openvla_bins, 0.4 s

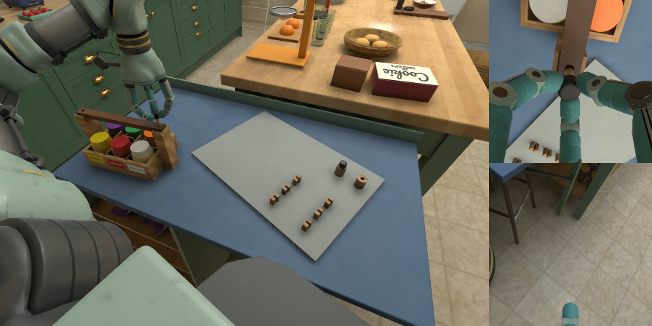R 508 323 137, -2 -20 98, 99 16 5, 142, tips 0 -82 147, 71 41 147, -71 41 147. L -216 -124 585, -2 68 73, -39 -68 63, 12, tips 0 13 146, 13 -8 146, -11 -7 145. Base. Head 38 46. Camera 522, 0 -69 -72

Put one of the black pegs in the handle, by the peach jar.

128 128 128 128 128 128 255 128 128 128 128 128 128 128 128 128 128 134 134 128 128 128 33 128 128 128 128 128 128 128 128 128 128 128 128 128 128
